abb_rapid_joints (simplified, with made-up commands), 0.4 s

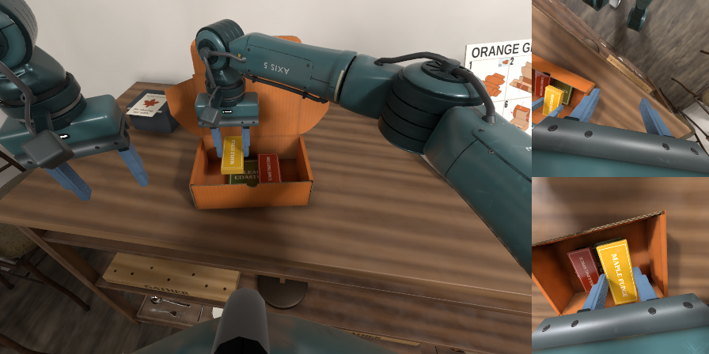R joints 90 -1 -87 55 -91 92 -123, 543 35 96, 0 1 -100, 2 100 1, 44. L joints 97 56 -79 122 -80 97 -100, 381 196 175, 7 -6 -100, -21 97 -7, 70. Torso joints 334. Base. Head -4 45. Camera 111 -6 444, 71 -5 -71, -7 -100 0
T_ROB_R: MoveAbsJ [90.3,-0.9,-87.1,55.5,-91.3,92.2,-122.7], v10, fine, tool0;
T_ROB_R: g_MoveTo 43.6;
T_ROB_L: MoveAbsJ [97.3,55.5,-79.4,122.3,-80.1,96.9,-99.7], v10, fine, tool0;
T_ROB_L: g_MoveTo 70.0;
Set_torso [333.8];
Set_base [0.0,0.0,0.0];
Set_head [-3.9,45.0];

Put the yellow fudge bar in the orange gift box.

T_ROB_R: MoveAbsJ [85.9,-1.6,-89.5,53.3,-93.6,87.7,-124.0], v150, fine, tool0;
T_ROB_R: g_MoveTo 41.1;
Set_base [0.1,0.0,0.0];
